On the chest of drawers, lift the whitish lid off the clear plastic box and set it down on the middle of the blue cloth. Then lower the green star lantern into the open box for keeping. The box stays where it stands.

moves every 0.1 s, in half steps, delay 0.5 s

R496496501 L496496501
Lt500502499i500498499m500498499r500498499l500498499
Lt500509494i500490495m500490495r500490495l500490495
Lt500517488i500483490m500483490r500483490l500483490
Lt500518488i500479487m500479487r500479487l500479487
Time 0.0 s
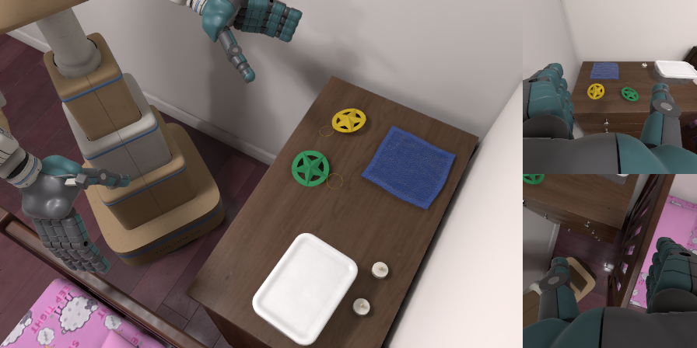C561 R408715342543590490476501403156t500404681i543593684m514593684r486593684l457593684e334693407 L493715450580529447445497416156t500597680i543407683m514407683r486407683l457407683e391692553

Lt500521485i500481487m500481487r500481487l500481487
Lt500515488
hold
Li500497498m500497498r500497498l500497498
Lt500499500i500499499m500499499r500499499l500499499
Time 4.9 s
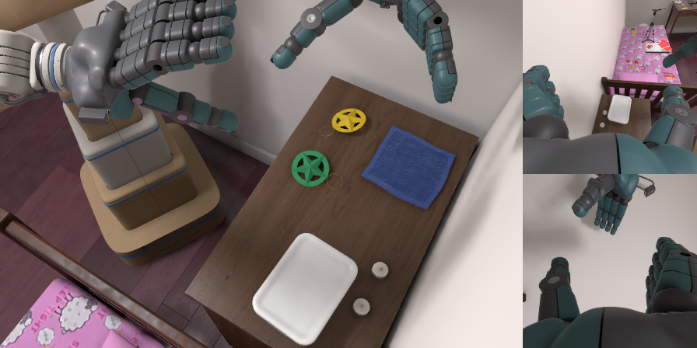C561 R480611344600507496507400500156t500404681i543593684m514593684r486593684l457593684e362658387 L527625355473544414407513536156t500614668i543389672m514389672r486389672l457389672e493633467

R495538504e503532497 L495536504e495532483
R495544504e503536497 L495542504e495536483
R495550504e502540499 L494548502e494540485
R495546504e501536498 L494546502e496538485
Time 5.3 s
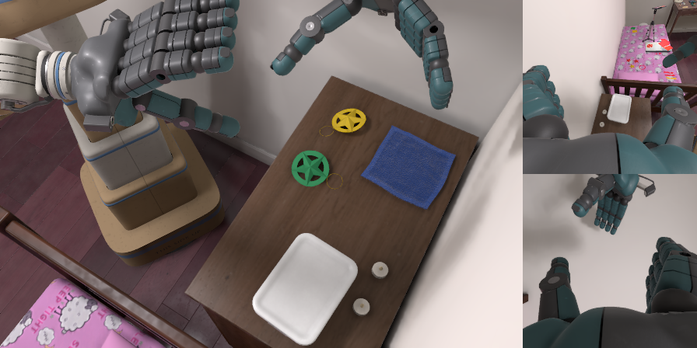C561 R480616344600507496507400500156t500404681i543593684m514593684r486593684l457593684e362662387 L527629355473544414407513535156t500614668i543389672m514389672r486389672l457389672e493637467

R496542501e503534495 L495542504e496536485
R496538501e502532493 L495538504e495534483
R494540502e503534495 L495540504e495534483
R495540504e503534495 L494538502e495534483
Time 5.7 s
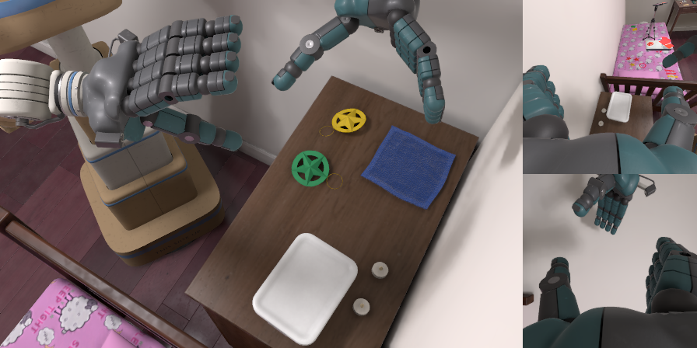C561 R480626344600507496507400500156t500404681i543593684m514593684r486593684l457593684e362671388 L527639355473544414407513535156t500614668i543389672m514389672r486389672l457389672e493646467

R495540504e503534495 L495540504e495534483
R497540503e503534495 L495540504e495534483
R497538503e503532495 L497538503e495534483
R497540503e503534495 L497538503e495534483
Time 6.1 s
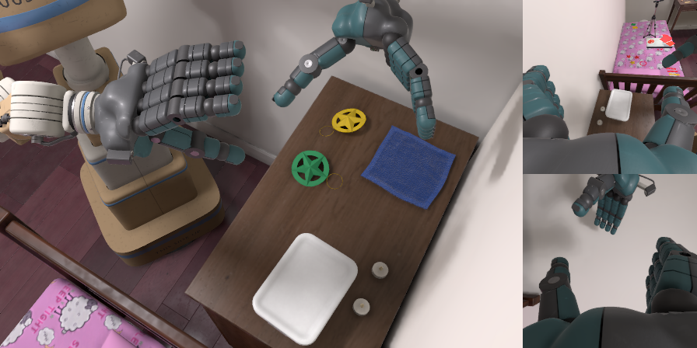C561 R480636344600507496507400500156t500404681i543593684m514593684r486593684l457593684e362681388 L526649355473544414407513535156t500614668i543389672m514389672r486389672l457389672e493656468

R494540502e503536495 L495540504e496536485
R494538502e503534495 L494538502e496536485
R494536502e503532495 L494536502e495534483
R497536503e505532495 L496534501e497532482
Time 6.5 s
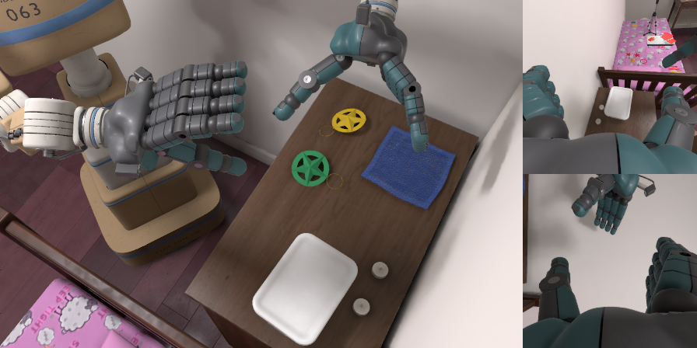C561 R480645344600507496507400500156t500404681i543593684m514593684r486593684l457593684e362690388 L526659355473544414407513536156t500614668i543389672m514389672r486389672l457389672e493666468

R497540503e503536495 L497540503e498536484
R497544503e503538495 L497544503e496540487
R496542501e503536495 L495542504e496538487
R496536501e503534495 L495536504e498534484
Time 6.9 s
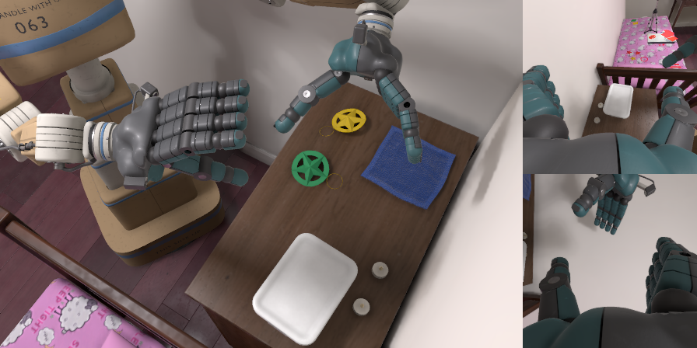C561 R480655344600507496507400500156t500404681i543593684m514593684r486593684l457593684e362700388 L526668355473544414407513535156t500614668i543389672m514389672r486389672l457389672e493675468

R495538504e503536495 L495538504e498536484
R495538504e503536495 L494538502e498536484
R496538501e505534495 L496536501e498534484
R496538501e503534495 L496538501e498536484
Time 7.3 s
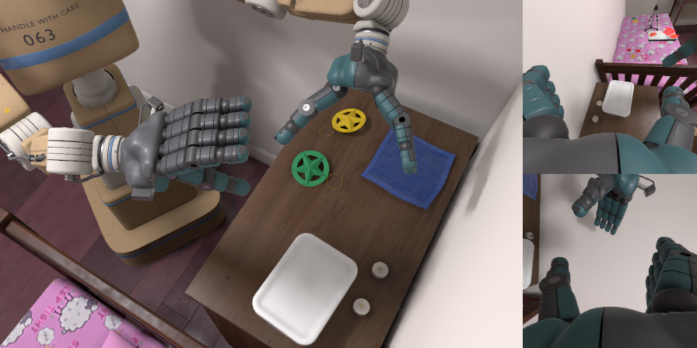C561 R480664344600507496507400500156t500404681i543593684m514593684r486593684l457593684e362709388 L527678355473544414407513535156t500614668i543389672m514389672r486389672l457389672e494685468

R496538501e503536495 L497538503e498536486
R497534503e504534493 L495534504e498536486
R497538503e505536495 L495538504e498538486
R496538501e503536495 L494538502e498538484
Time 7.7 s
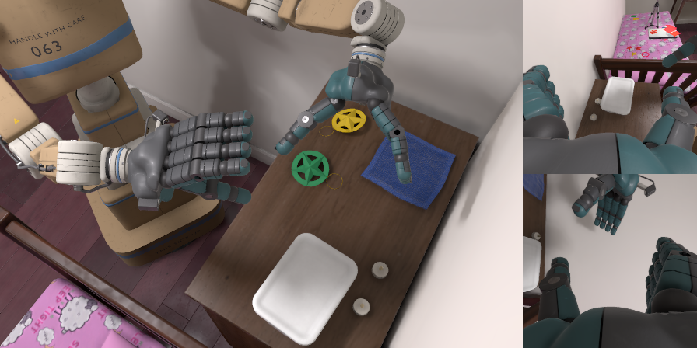C561 R480674344600507496507400500156t500404681i543593684m514593684r486593684l457593684e362721387 L526688355473544414407513535156t500614668i543389672m514389672r486389672l457389672e494696468

R496538501e503536495 L496538501e498536484
R497536503e505536495 L496534501e500534484
R495540504e505538495 L497538503e500538485
R497536503e504536493 L497536503e500538485
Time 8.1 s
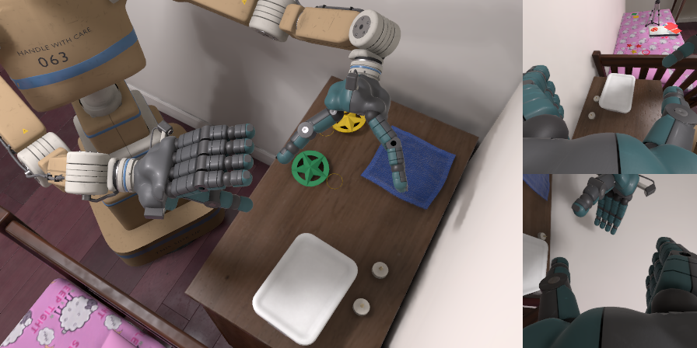C561 R480682344600507496507400500156t500404681i543593684m514593684r486593684l457593684e362728387 L526695355473544414407513535156t500614668i543389672m514389672r486389672l457389672e494703468

R496538501e504538493 L497538503e501540487
R496538501e504540493 L496538501e501540487
R496538501e504540493 L494538502e501540487
R497536503e504538493 L494534502e501540487
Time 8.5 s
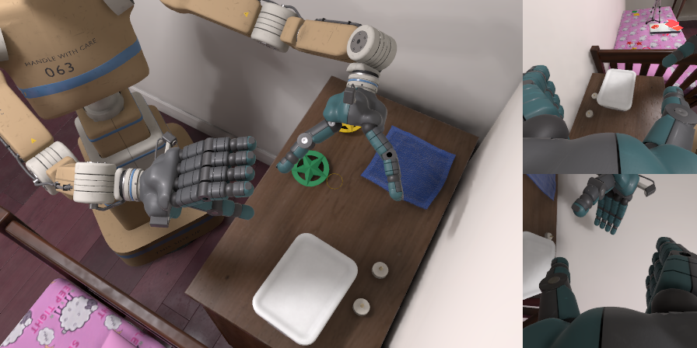C561 R480691344600507496507400500156t500404681i543593684m514593684r486593684l457593684e363737387 L526705355473544414407513535156t500614668i543389672m514389672r486389672l457389672e495713468

R497536503e504538493 L497534503e501538487
R497532503e506536492 L497532503e502536485
R497524503e506532490 L497526503e502534485
R495518504e506526490 L497518503e502526485
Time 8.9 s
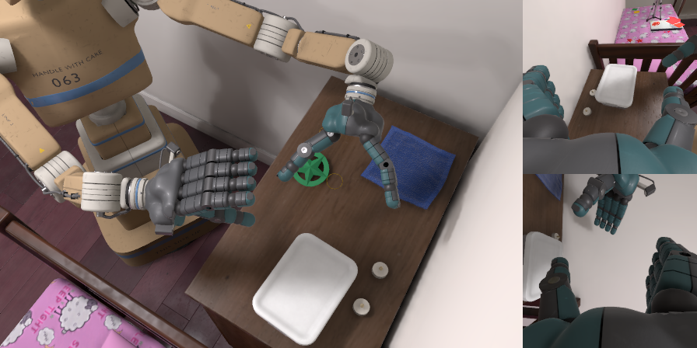C561 R480700344600507496507400500156t500404681i543593684m514593684r486593684l457593684e363747386 L526714355473544414407513535156t500614668i543389672m514389672r486389672l457389672e496722468

R495512504e504516493 L495510504e500516485
R497506503 L494502502
R497500503
hold
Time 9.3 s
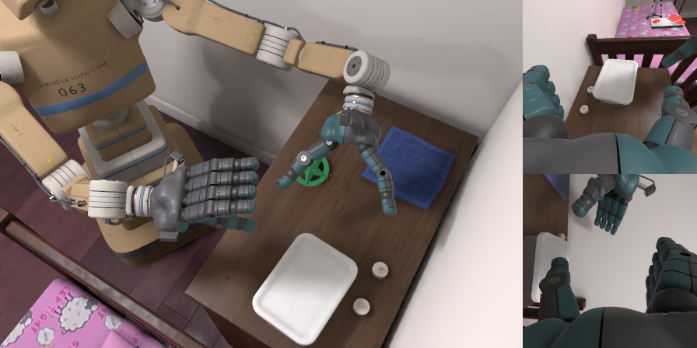C561 R480708344600507496507400500156t500404681i543593684m514593684r486593684l457593684e364757385 L526722355473544414407513535156t500614668i543389672m514389672r486389672l457389672e497732469

hold
hold
R496498501 L497498503
R496498501 L497498503
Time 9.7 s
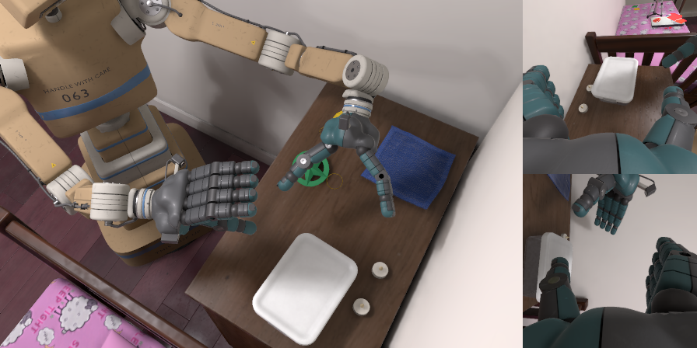C561 R480711344600507496507400500156t500404681i543593684m514593684r486593684l457593684e364762384 L526724355473544414407513535156t500614668i543389672m514389672r486389672l457389672e498736469

R496510501e503508495 L497508503e498512486
R498526501e503526495 L496526501e500528485
R498544499e503542495 L498546499e501544487
R498550501e503548497 L498552499e501550489
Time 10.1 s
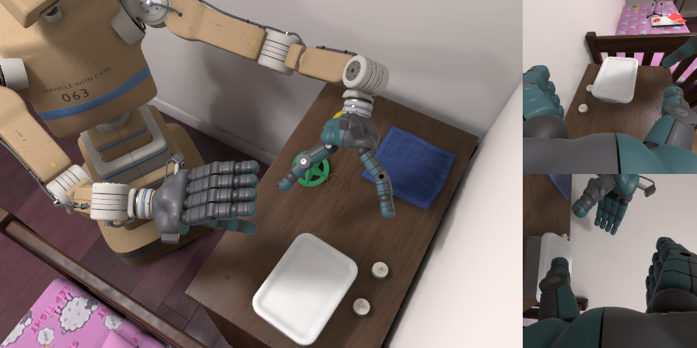C561 R480711344600507496507400500156t500404681i543593684m514593684r486593684l457593684e364762384 L526725355473544414407513535156t500614668i543389672m514389672r486389672l457389672e498736469

R496550501e503550497 L497548503e502550491
R497542503e505546495 L497540503500500500500e504546491
R497536503e506542492 L497536503e503542489
R497536503e506542492 L497536503e503542489
R496534501e506540490 L495534504e504542491
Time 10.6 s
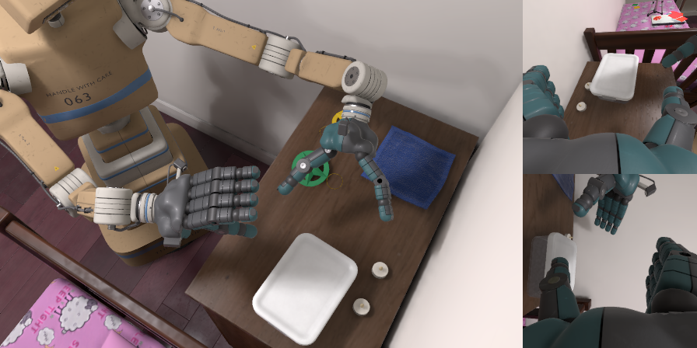C561 R480717344600507496507400500156t500404681i543593684m514593684r486593684l457593684e364767384 L526731354473544414407513535156t500614668i543389672m514389672r486389672l457389672e498742469

R497522503e507534488 L495522504e505536488
R495506504e507520488 Le504522486
L497494503
hold
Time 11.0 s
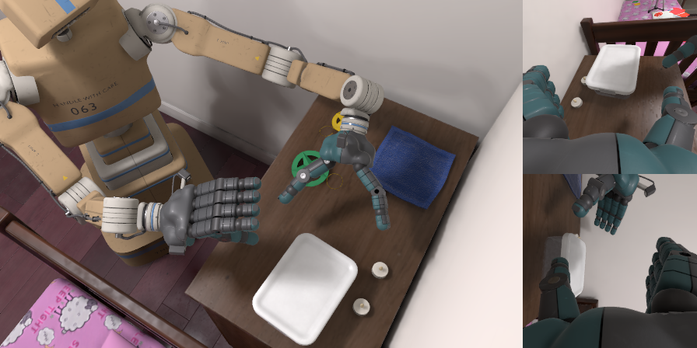C561 R480728344600507496507400500156t500404681i543593684m514593684r486593684l457593684e365779384 L526741354473544414407512535156t500614668i543389672m514389672r486389672l457389672e500752470

hold
hold
R509508502499496498500 L509514479493510498500
R519514501499492496500 L515528458486520496500
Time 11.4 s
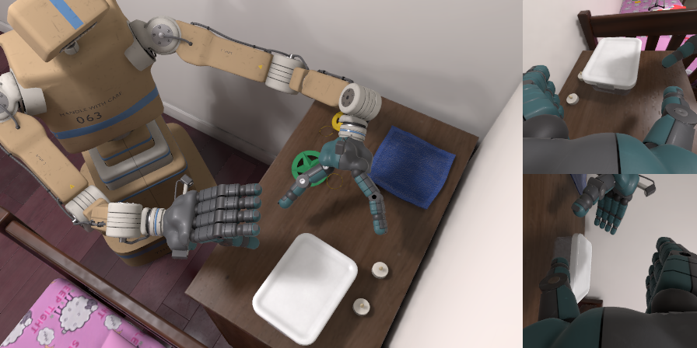C561 R480734344600507496507400499156t500404681i543593684m514593684r486593684l457593684e366787382 L526747355473544414407512535156t500614668i543389672m514389672r486389672l457389672e502760470

R528520496501492496500 L505544443484526496500
R528522496501492496500 L490548443484524496500
R527522499501492496500 L473550449484522496500
R522520498501494496500 L466552460489516497500
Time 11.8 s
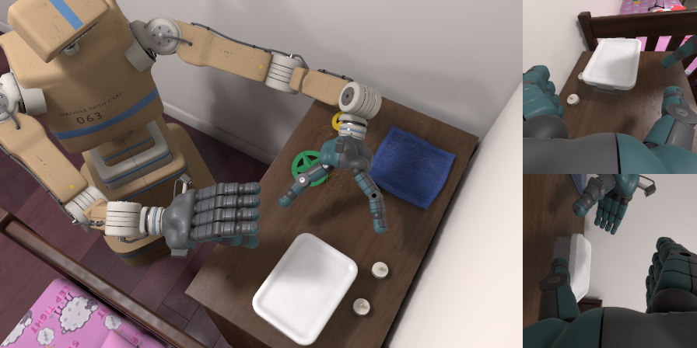C561 R480733344600507496507400500156t500404681i543593684m514593684r486593684l457593684e366787382 L527747355473544414408513536156t500614668i543389672m514389672r486389672l457389672e501759468

R516516498501496496500 L472548475493508498500
R510510497 L482538486
L491520498
R499498502 L492504502
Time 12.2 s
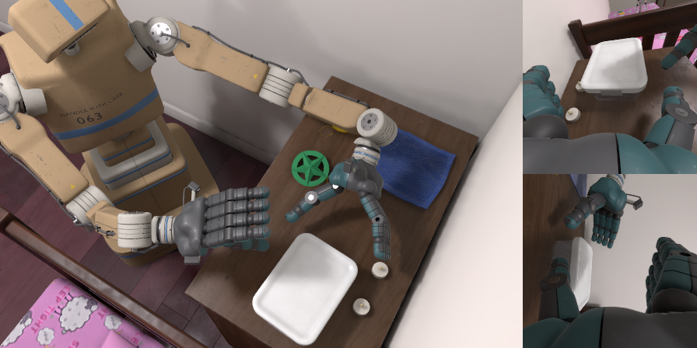C561 R486738344600504502504400500156t500404681i543593684m514593684r486593684l457593684e367786382 L528755344459535416415519550156t500614668i543389672m514389672r486389672l457389672e497757455

hold
hold
hold
hold
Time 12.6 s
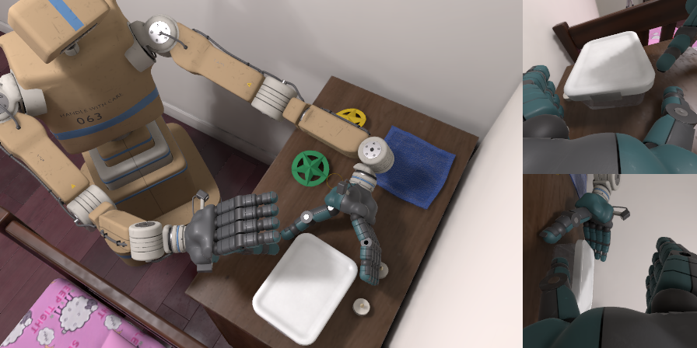C561 R491742343600502505502400500156t500404681i543593684m514593684r486593684l457593684e368785382 L523766337452530418420524555156t500614668i543389672m514389672r486389672l457389672e493758447

hold
R499496502
hold
R497496503499498498500
R497496503
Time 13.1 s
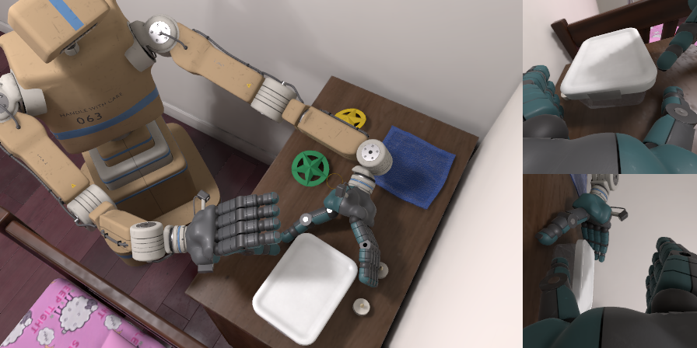C561 R491742343600502505502400500156t500404681i543593684m514593684r486593684l457593684e368785382 L523767336453531418420524555156t500614668i543389672m514389672r486389672l457389672e492759447

R496496501500500500500
Lt500480511i500504504m500504504r500504504l500504504
Li500512506m500512506r500512506l500512506
Lt500480510i500512506m500512506r500512506l500512506
Lt500479509i500512506m500512506r500512506l500512506
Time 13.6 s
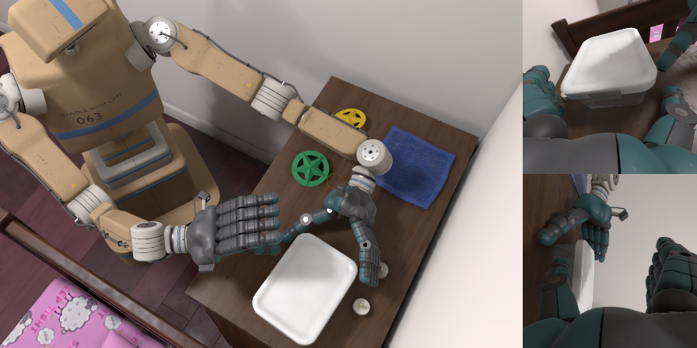C561 R491742343600501505501400500156t500404681i543593684m514593684r486593684l457593684e368785382 L523767337453531418420524555156t500614668i543389672m514389672r486389672l457389672e493759447

Lt500479507i500512505m500512505r500512505l500512505
Lt500479506i500513505m500513505r500513505l500513505
Lt500483504i500513505m500513505r500513505l500513505
Lt500479504i500513504m500513504r500513504l500513504
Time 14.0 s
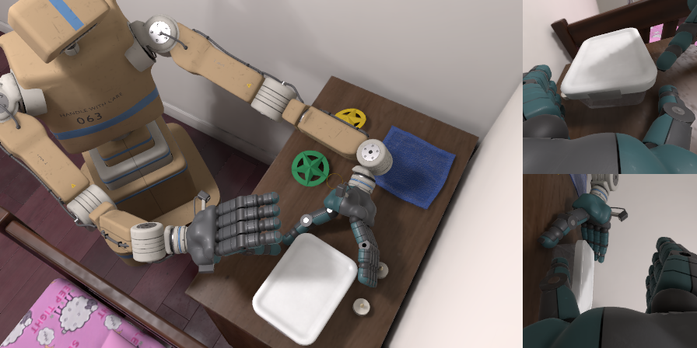C561 R491742343600501505501400500156t500404681i543593684m514593684r486593684l457593684e368785382 L523767337453531418420524555156t500603675i543393675m514393675r486393675l457393675e493759447

Lt500478504i500513504m500513504r500513504l500513504
Li500513504m500513504r500513504l500513504
hold
Li500513504m500513504r500513504l500513504
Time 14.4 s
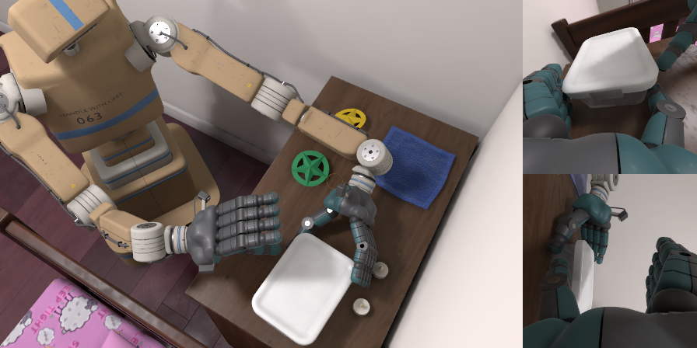C561 R491742343600501505501400500156t500404681i543593684m514593684r486593684l457593684e368785382 L523767337453531417420523555151t500584683i543407681m514407681r486407681l457407681e493759447

Lt500477505i500513504m500513504
Lr500513504l500513504
hold
R507498509
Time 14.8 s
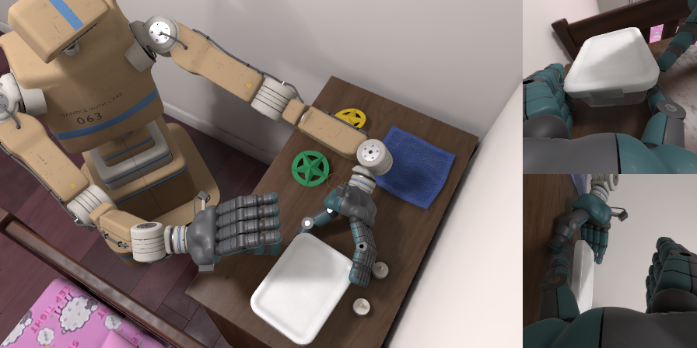C561 R491742343600501505501400500156t500404681i543593684m514593684r486593684l457593684e368785382 L523767337453531417420523555149t500585682i543410682m514410682r486410682l457410682e493759447

R521498517
R530496519 Lm500511503r500512503l500512503
R529496515 L493496506
R521496507
R513496503
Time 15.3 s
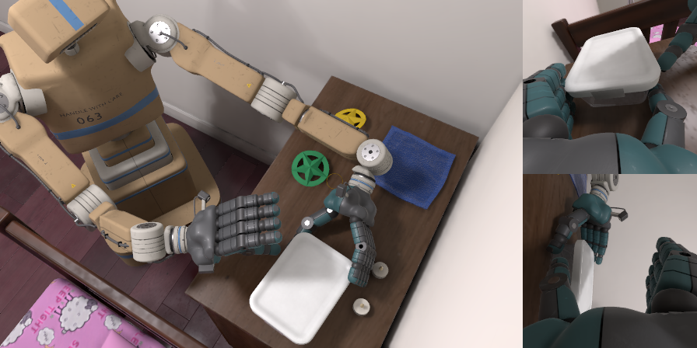C561 R492742343600501505501400500156t500404681i543593684m514593684r486593684l457593684e369784382 L523767337453531417420523555148t500586682i543412683m514412683r486412683l457412683e493759447

R505494503
hold
R497496503
hold
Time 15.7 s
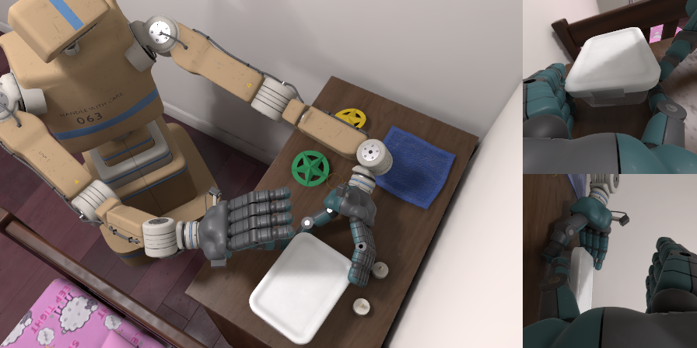C561 R498742346600501505501400500156t500404681i543593684m514593684r486593684l457593684e372782384 L523767337453531417420523555148t500586682i543412683m514412683r486412683l457412683e493759447

hold
R497492503
R499486502
R497480503
R496476501
R496474501
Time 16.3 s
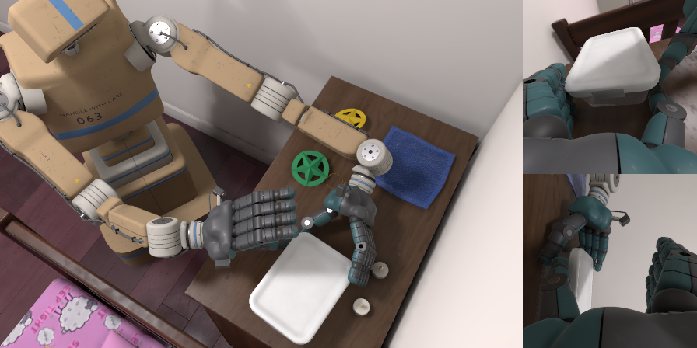C561 R500742345600502505502400500156t500404681i543593684m514593684r486593684l457593684e373781384 L523767337453531417420523555148t500586682i543412683m514412683r486412683l457412683e493759448

R495474504
R495480504t500506503
Rt500508504
Rt500509505
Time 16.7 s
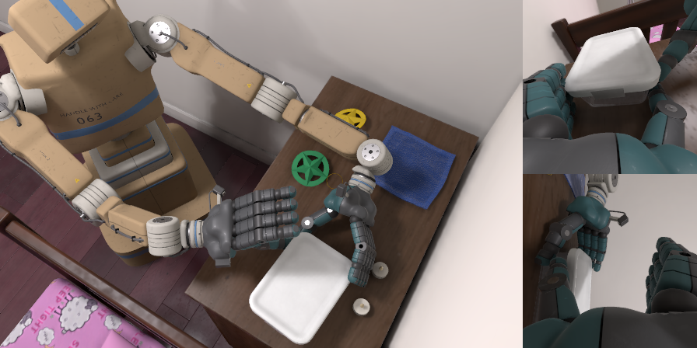C561 R500740345600502505502400499156t500400679i543593684m514593684r486593684l457593684e373779383 L523766337453531418420523555148t500586682i543412683m514412683r486412683l457412683e493759447

Rt500511505
Rt500512506 Lt500475505
R498496501t500512506 L489498505
R498504501t500512506
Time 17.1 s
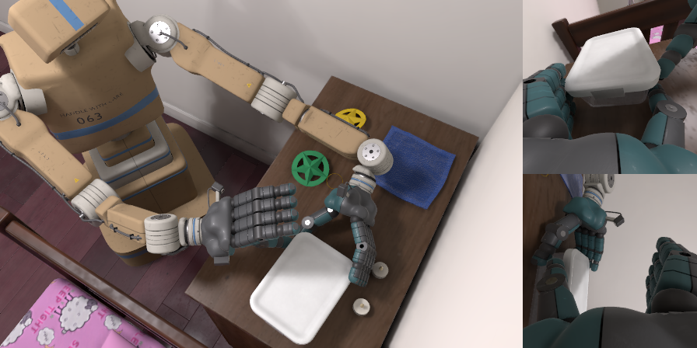C561 R500738346600502505502400499156t500397677i543593684m514593684r486593684l457593684e374778383 L523766337453531418419522555148t500586682i543412683m514412683r486412683l457412683e493758447

R498510501t500513506 Lt500476505
R500514500t500512505
R500510500
hold
hold
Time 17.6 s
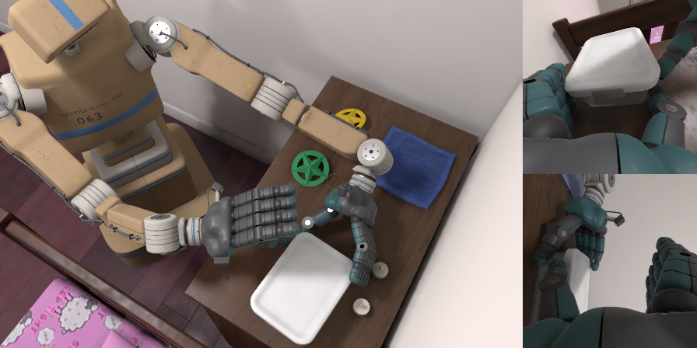C561 R499738346600503505503400498156t500400679i543593684m514593684r486593684l457593684e374778383 L523766337453531417419522554148t500586682i543411683m514411683r486412683l457412683e493758447

R500496500t500504502
Rt500498498
Rt500494496
hold
